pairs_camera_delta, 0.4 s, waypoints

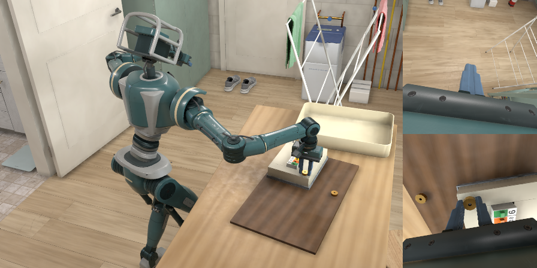R 415 149 1762, 5 84 54, -88 -21 41, 23. L -68 -406 2560, 50 25 83, 78 28 -56, 0. Base. Camera 1173, -5 -84 -53

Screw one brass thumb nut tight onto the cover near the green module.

R: position x=+0 y=+0 z=+0 rotation rx=+0.0 ry=-0.7 rz=-0.5 grip=+10 | L: position x=+0 y=+0 z=+0 | base forward=+0 left=+0 turn_left=+0.0
